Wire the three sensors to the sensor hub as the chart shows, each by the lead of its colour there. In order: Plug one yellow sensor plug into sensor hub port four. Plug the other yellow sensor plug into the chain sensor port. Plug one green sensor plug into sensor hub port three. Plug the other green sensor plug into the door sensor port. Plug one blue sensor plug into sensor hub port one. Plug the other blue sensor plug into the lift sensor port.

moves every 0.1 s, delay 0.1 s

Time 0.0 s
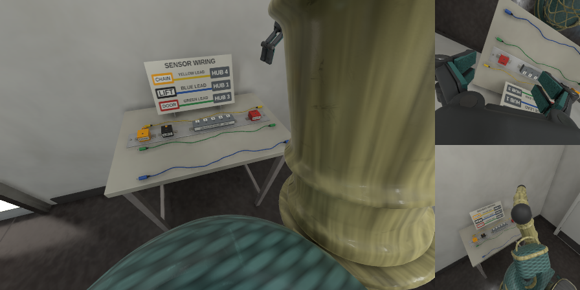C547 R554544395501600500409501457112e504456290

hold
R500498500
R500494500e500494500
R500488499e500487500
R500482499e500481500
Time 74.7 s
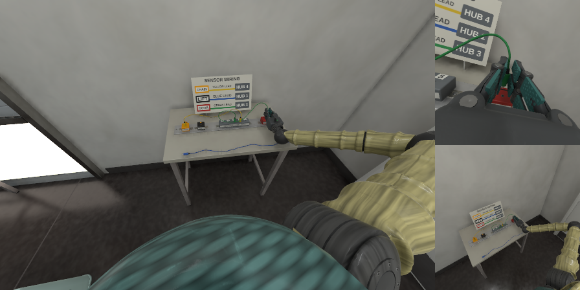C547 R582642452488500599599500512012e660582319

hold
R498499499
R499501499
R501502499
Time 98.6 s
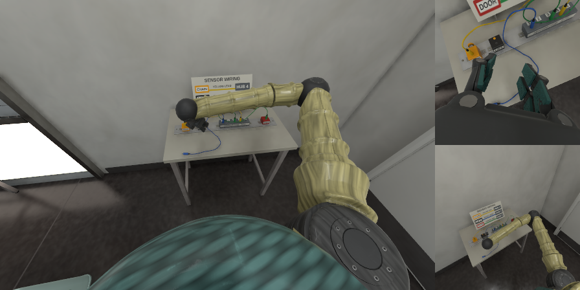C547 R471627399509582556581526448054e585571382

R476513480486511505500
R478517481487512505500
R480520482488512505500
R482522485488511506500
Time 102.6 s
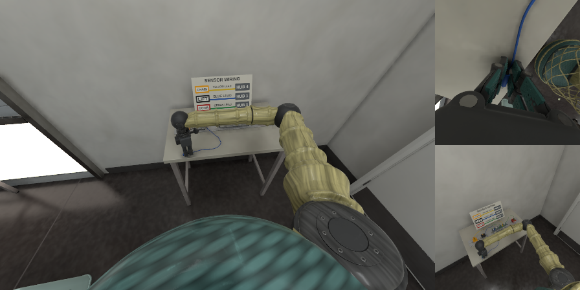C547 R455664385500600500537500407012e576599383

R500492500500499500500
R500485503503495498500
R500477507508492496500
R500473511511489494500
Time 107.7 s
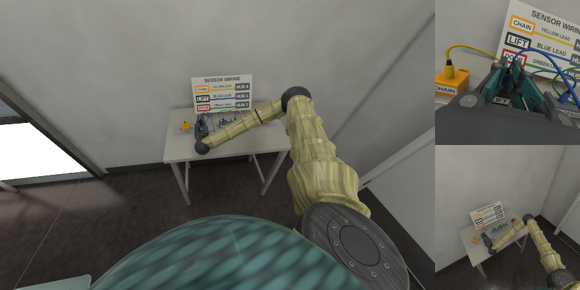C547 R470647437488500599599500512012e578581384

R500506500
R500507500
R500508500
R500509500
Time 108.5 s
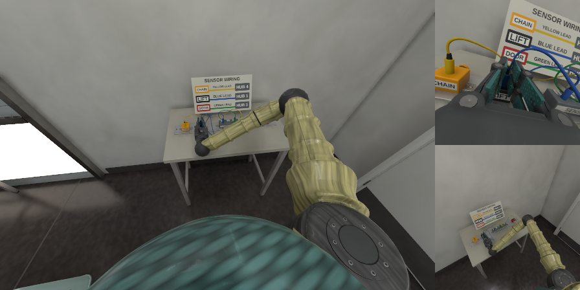C547 R470650438488498599599500512012e577583385

R500504500
R500500500
R500499500
R500498500
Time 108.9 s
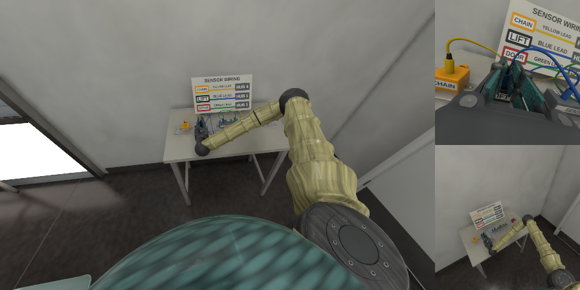C547 R470650437488500599599500512012e578582384

hold
hold
R499498499500500500515
hold
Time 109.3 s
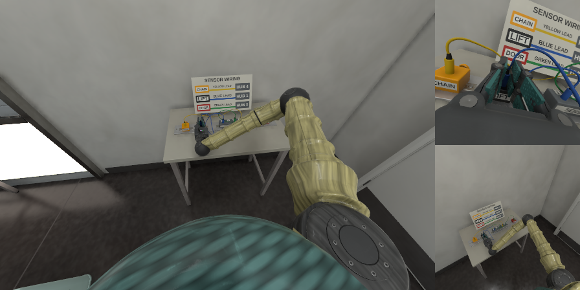C547 R470650437488500599599500512012e578582384

hold
hold
hold
R500500500
hold
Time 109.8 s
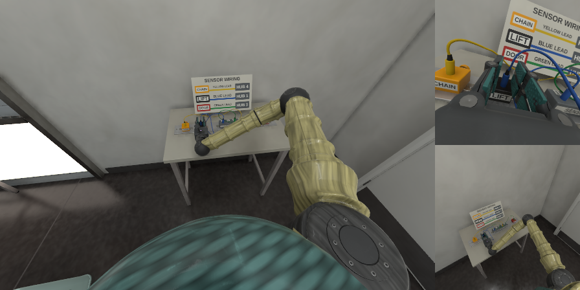C547 R470649437488500599599500512027e578582384

hold
R501498495
R501496488
R502490479
R503483471
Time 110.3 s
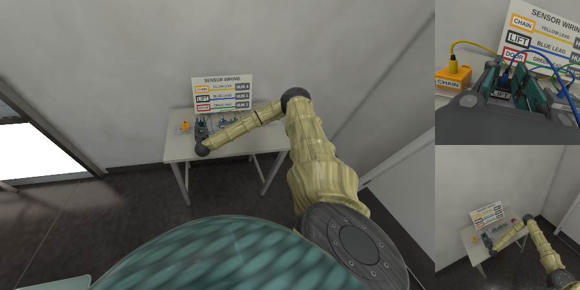C547 R471647432487500599599500513027e579581384

R504473468
R504465468501500500540
R503459471501500500540
R503458474500500500540
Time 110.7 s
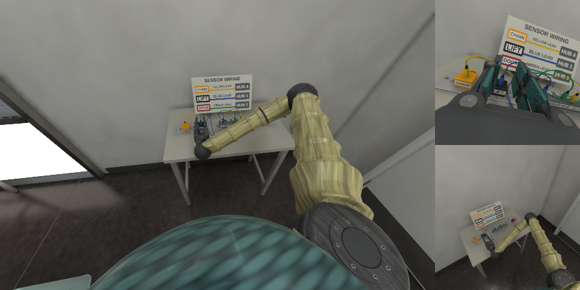C547 R473633418487500599599500513048e584575383

R503460478500500500540
R502465482501501500540
R501475488501501500531
R500485493500500500500
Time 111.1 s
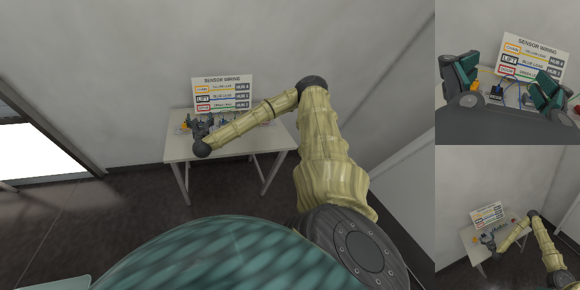C547 R474618411487500599599500513112e587568381

R500494496
hold
R500499500
hold
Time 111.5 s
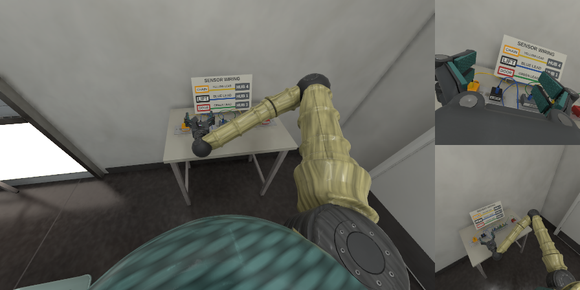C547 R474617410487500599599500513112e588567381

hold
hold
hold
hold
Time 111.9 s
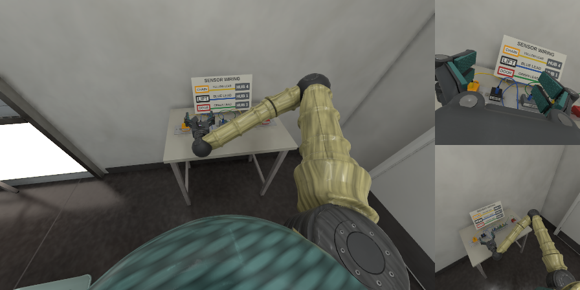C547 R474617410487500599599500513112e588567381

hold
hold
hold
hold
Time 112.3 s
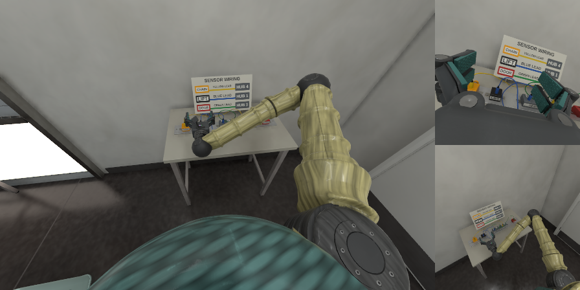C547 R474617410487500599599500513112e588567381

done
